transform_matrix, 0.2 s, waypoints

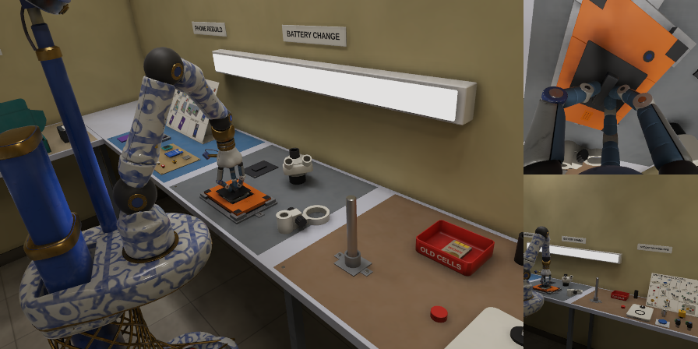R 359 234 56, 4 2 -100, 94 35 4, 6, tips 0 -23 145, 5 2 146, -5 2 146. Base. Camera 191 -1007 715, 19 87 -45, 96 -27 -12
matrix: -0.348 0.937 0.038 0.359 0.937 0.348 0.015 0.234 0.001 0.041 -0.999 0.056; gripper: 0.006; thumb: 0.000 -0.023 0.145; index: 0.005 0.002 0.146; middle: -0.005 0.002 0.146
base: 0.000 0.000 0.000

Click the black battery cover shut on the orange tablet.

matrix: -0.347 0.937 0.038 0.360 0.938 0.347 0.014 0.233 0.000 0.040 -0.999 0.055; gripper: 0.049; thumb: 0.000 0.012 0.121; index: -0.037 -0.021 0.095; middle: 0.037 -0.021 0.095
